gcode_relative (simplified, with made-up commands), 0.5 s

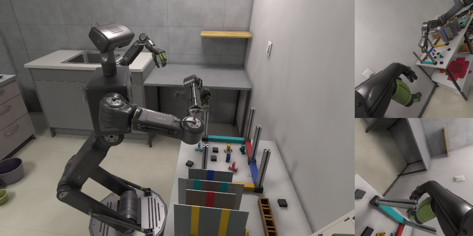R 499 53 216, 45 -15 -88, 27 96 -2, 25, tips 14 24 125, 23 64 125, 7 65 125, -10 43 56, -22 42 51. L 285 477 336, 22 -27 -94, -60 72 -35, 36, tips 15 -21 124, 24 -73 125, 6 -73 126, -10 -41 66, -22 -39 60. Base. Camera 182 -1022 793, 12 86 -50, 99 -14 0

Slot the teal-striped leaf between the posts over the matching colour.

T1 G91 G1 X0.3 Y0.6 Z36.9 A0.0 B0.0 C0.0 S37.2
T1 M100 (thumb) 0.9 0.3 -0.1
T1 M100 (index) 0.6 3.6 0.0
T1 M100 (middle) 0.0 3.5 0.0
T1 M100 (ring) 0.1 -1.6 5.3
T1 M100 (little) 0.2 -1.6 4.1
T2 G91 G1 X0.0 Y0.0 Z0.0 A0.0 B0.0 C0.0 S36.3
